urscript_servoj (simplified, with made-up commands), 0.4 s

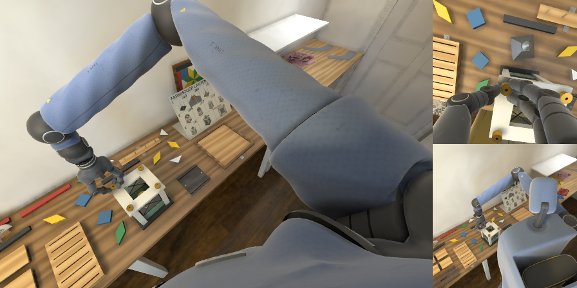R joints 99 -5 -116 97 -62 5 -108, 617 226 211, 0 -1 -100, 49 -87 1, 12, tips 0 -19 176, 15 17 178, -15 14 178. Torso joints 892. Base. Camera 128 -32 903, 58 -26 -77, -40 -91 0
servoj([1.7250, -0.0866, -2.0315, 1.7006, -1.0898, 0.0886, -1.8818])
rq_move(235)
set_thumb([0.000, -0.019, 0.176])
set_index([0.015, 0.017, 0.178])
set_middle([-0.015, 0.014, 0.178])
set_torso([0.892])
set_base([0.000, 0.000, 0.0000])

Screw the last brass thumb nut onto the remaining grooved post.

servoj([1.6452, -0.0556, -1.9364, 1.6793, -1.2029, 0.0317, -1.1075])
rq_move(255)
set_thumb([0.000, -0.005, 0.171])
set_index([0.015, 0.005, 0.174])
set_middle([-0.015, 0.006, 0.175])
set_base([0.000, 0.000, 0.0001])
